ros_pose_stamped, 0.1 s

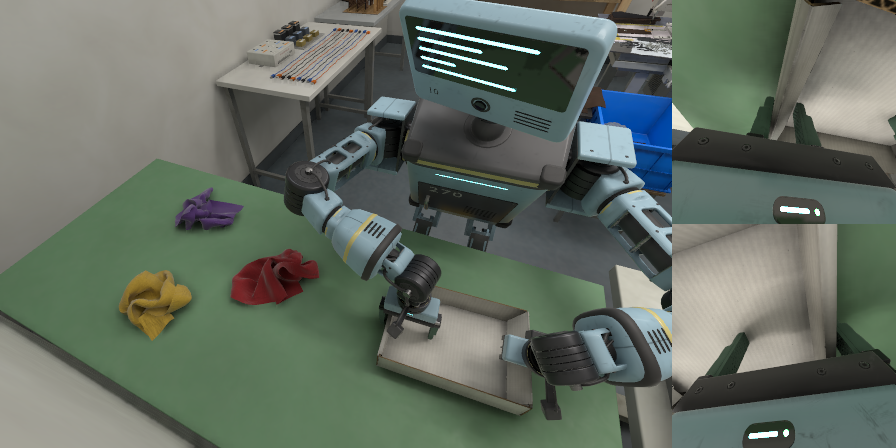R 493 -51 14, 0 1 -100, 5 -100 -1, 106. L 478 189 35, -38 -1 -93, 6 -100 -1, 28. Base. Camera 855 -37 751, -61 -31 -73, -40 91 -5
right_pose: {position: {x: 0.4926, y: -0.0509, z: 0.0143}, orientation: {x: -1.000, y: -0.026, z: 0.000, w: 0.004}}
right_gripper: {position: 0.1055}
left_pose: {position: {x: 0.4779, y: 0.1887, z: 0.0353}, orientation: {x: -0.981, y: -0.030, z: 0.192, w: 0.000}}
left_gripper: {position: 0.0283}
base: {forward: 0.0000, left: 0.0000, turn_left: 0.000}

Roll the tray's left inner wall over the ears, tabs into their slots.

right_pose: {position: {x: 0.4918, y: -0.0525, z: 0.0024}, orientation: {x: -1.000, y: -0.026, z: 0.004, w: -0.018}}
right_gripper: {position: 0.1063}
left_pose: {position: {x: 0.4776, y: 0.1906, z: 0.0291}, orientation: {x: -0.977, y: -0.027, z: 0.211, w: -0.001}}
left_gripper: {position: 0.0196}
